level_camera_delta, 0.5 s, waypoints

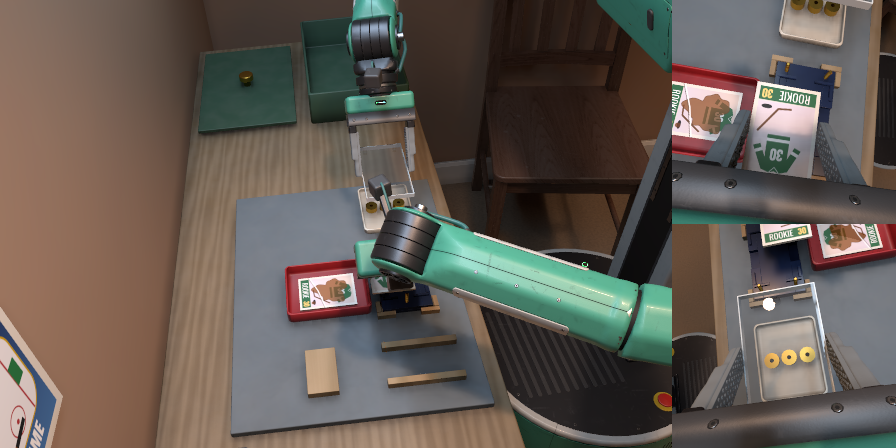R 41 693 829, 5 81 -59, -100 -1 -10, 77. L 38 722 636, -6 82 57, 99 1 10, 63. Camera 1603, -4 70 71, 100 6 0

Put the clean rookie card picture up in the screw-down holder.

R500500500500500500493 L520531529500500500497
